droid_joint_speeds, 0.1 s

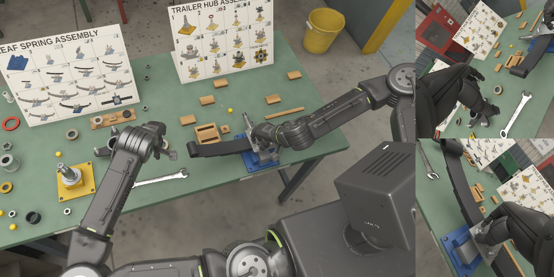R joints 101 28 -113 127 47 -63 89, 426 -1 115, 0 1 -100, 90 43 0, 11, tips 13 22 105, 13 54 106, 6 37 62, -8 35 55, -18 34 49. L joints 105 85 -93 122 89 -63 13, 452 311 233, 0 0 -100, -90 43 0, 45, tips 13 0 104, 13 -79 106, 6 -37 62, -8 -34 55, -18 -33 50. Torso joints 711. Base. Camera 41 323 988, 45 -17 -88, -30 -95 3

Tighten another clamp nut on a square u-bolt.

[0.00, 0.00, 0.00, 0.00, 0.00, 0.00, 0.00, 0.88, -0.048, 0.025, 0.004, 0.046, -0.022, 0.004, 0.000, 0.000, 0.000, 0.000, 0.000, 0.000, 0.000, 0.000, 0.000, 0.00, 0.00, 0.00, 0.00, 0.00, 0.00, 0.00, 0.44, 0.000, 0.000, 0.000, 0.000, 0.000, 0.000, 0.000, 0.000, 0.000, 0.000, 0.000, 0.000, 0.000, 0.000, 0.000, 0.000, 0.000, 0.000, 0.00]
